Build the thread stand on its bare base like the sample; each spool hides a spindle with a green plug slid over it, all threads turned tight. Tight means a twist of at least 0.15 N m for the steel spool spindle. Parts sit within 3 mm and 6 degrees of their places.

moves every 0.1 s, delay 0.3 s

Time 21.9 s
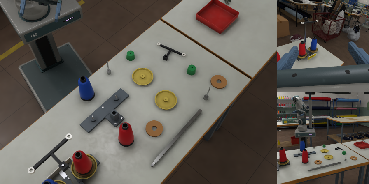C560 R412701445497515401404473498110e345649537

hold
B502500504
B509500515
B518501532
R502501499 B528501549
B535502562
B541503570
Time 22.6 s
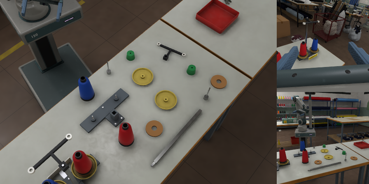C560 R415700445500515401404473496110e345649536

R501500500 B544503577
B545503577
B544503574
B541503570
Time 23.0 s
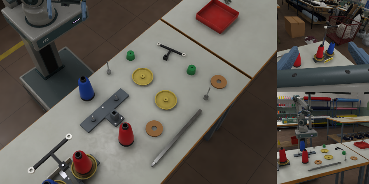C560 R443701445517515403406473479110e356649523

B536502561
B528502549
B520501534
B511501518
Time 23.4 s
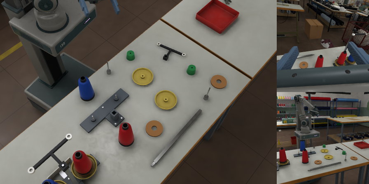C560 R471701450535515407411473462110e374649510

R498499499
hold
hold
hold
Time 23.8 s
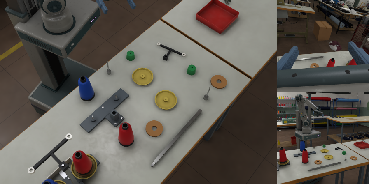C560 R487701456544515412416473453110e384649504

R501501500 B500500500
R504504500501500500500
R508509501503499500497
R517518502505498501500
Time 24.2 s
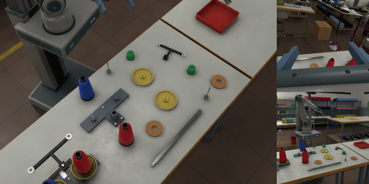C560 R486701455544515412416473453110e383649504

R522528502507497501494
R525540502510496502500
R524548503512496502493
R521552503512496503500
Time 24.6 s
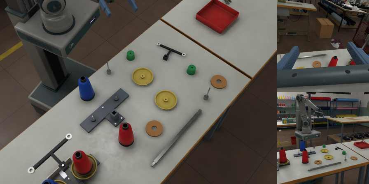C560 R490706456546520413417475451102e387648506

R518555503512495503493
R514556503512495503500
R510557503512496503493
R508557503512496504500
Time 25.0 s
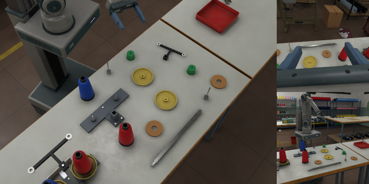C560 R500725457549534420420481443088e404646512

R508557503512496504492
R505557502512497504500
R504557502511497505492
R503557502511497505500e549520496
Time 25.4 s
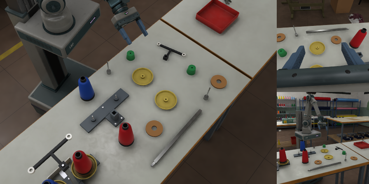C560 R504748458552549430425487435073e423648518

R503557502511497505492e547522490
R501557502511497505500e544524481
R500556502510497505493e538525468
R500554502510497505500e532525457
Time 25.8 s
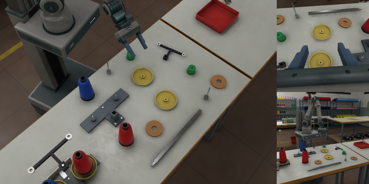C560 R506771458551562440428493431057e443655518

R500551502509498505496e525525451
R499543502508498504500e518523456
R499534502506498504500e512520464
R499522502504499503500e507514475
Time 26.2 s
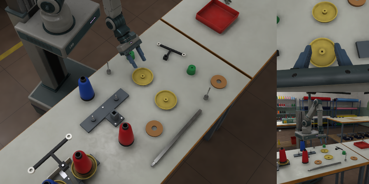C560 R506791459549572450431497428050e459665507

R500514501
R500507500501500500500
R500502500501499500500
hold
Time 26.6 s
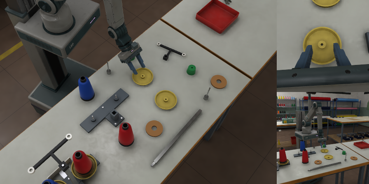C560 R506806460545579458432500426046e465673492

hold
hold
R503503498
R506508496e504508491
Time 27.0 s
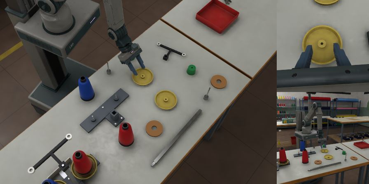C560 R506807460546579459433500426046e466674490

R510514494e507514483
R511517492e507518479
R509515493e506516481
R506510495e503511486
R503504498e500505492
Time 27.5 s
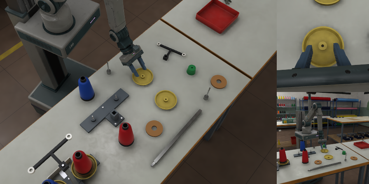C560 R508810459545579459433500426046e467677487

hold
hold
R500500500
R500500500500500500460
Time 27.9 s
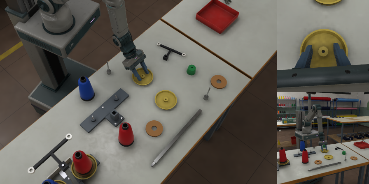C560 R511815456545579459433500426046e469682481

R500500500500501500460
R500500500500501500472
R500500500500500500500
hold
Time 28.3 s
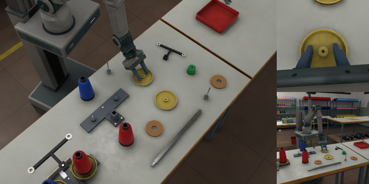C560 R511815456545579459433500426028e469682481

hold
hold
R500494500
R499487499
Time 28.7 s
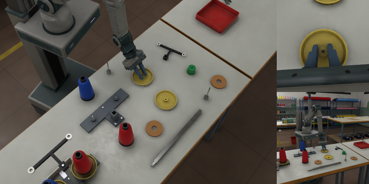C560 R511815456545579459432500426020e469682481

R494477493500502500500
R486470486500504500500e473475500
R476468475500506500500e465473493
R468472466500508500500e463477488
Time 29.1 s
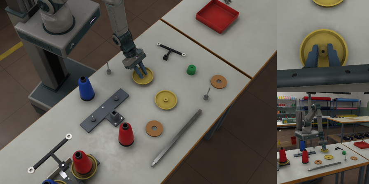C560 R511813456545579459432500426020e467680482

R463480460500509500500e462484480
R461487459500509500500e461490473
R461495458500508500500e463497468
R462500460500507500500e464503466
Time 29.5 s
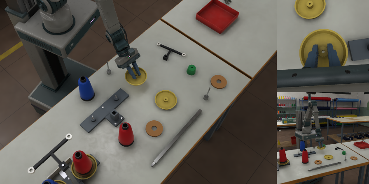C560 R500800445541579455426500433020e455670480

R468504466500506500500e466507466
R474505473499505500500e470508470
R483505482500504500500e479507478
R489504489e486505487
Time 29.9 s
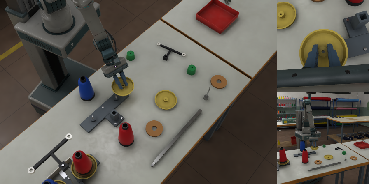C560 R485798429536579451419500441020e440668468

R495501495500501500500e493502494
Re498501498
hold
R501500500
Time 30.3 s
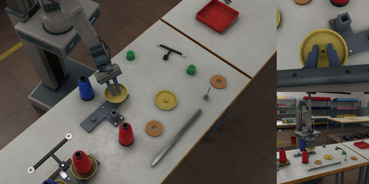C560 R478800422534579449416500445020e430670459

hold
R500501500
R500503501
R501505501
R501506500
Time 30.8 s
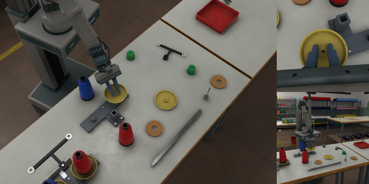C560 R478800422533579449416500445020e430671458

R501506500
R500506500
R500506500
R500499500
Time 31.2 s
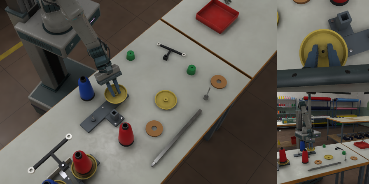C560 R478801423533579449416500445020e431672457

hold
hold
hold
hold
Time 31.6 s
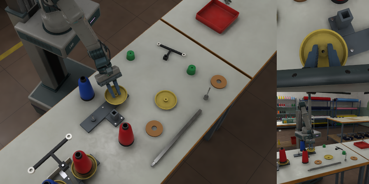C560 R478803422533579449416500445020e431673455

hold
R500497500
R500494500
R500493500
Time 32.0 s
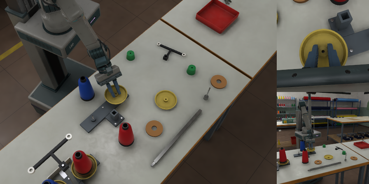C560 R478802422534579449416500445020e431673456

R500495501501500499500
R500497500
hold
hold
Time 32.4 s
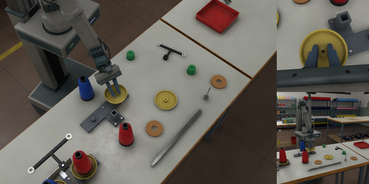C560 R478801422533579449416500445020e430671457

hold
R500501500
R499504500
R499506500
R499506500
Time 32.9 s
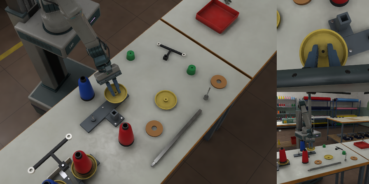C560 R478800422534579449416501445020e429671458

R500506500
R500506500
R500506500
R500505500
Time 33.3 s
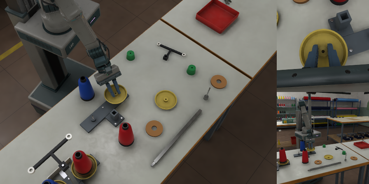C560 R478802422534579449416501445020e430672456

R500506500
R500506500
R500506500
R500506500
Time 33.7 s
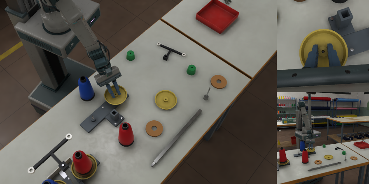C560 R478804422534579449416501445020e430674454

R500506500
R500506500
R500506500
R500506500
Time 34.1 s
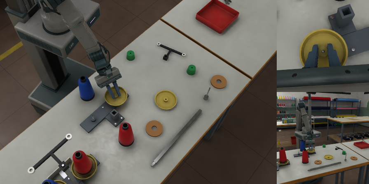C560 R478806422534579449416501445020e431677452

R500506500
R500500500
hold
hold
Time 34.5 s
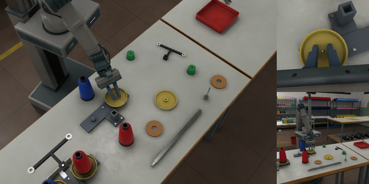C560 R478809422534579449416501445020e432679450

hold
hold
hold
R500500500500500500518
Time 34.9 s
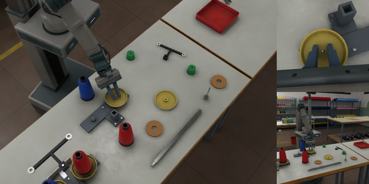C560 R478809422534579449416501445020e432679450

hold
hold
hold
R499499501
R498495504
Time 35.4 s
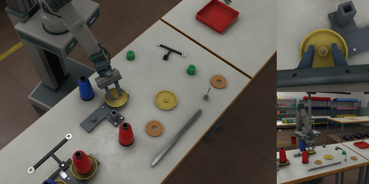C560 R478809422534579449416501445038e432679450

R496489507
R494480513
R500475514500499500500
R521478510499496500500
R542485503499494500503
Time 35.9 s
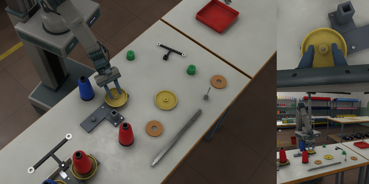C560 R477806424534579449416501445038e431677452

R554492499499493499500
R555496498499493499500
R554502498499492499500
R554507498499492499500
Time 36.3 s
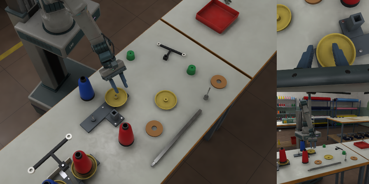C560 R487798427537579451420501441041e433670460

R553512497499492499500
R552515497498493499503
R549518498498493499500
R544518499499493499500
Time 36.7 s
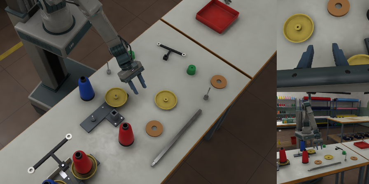C560 R509799426543577454426501432041e443675461

R536516498499495499500
R527513498499496499500
R519509500
R511505500500498500500
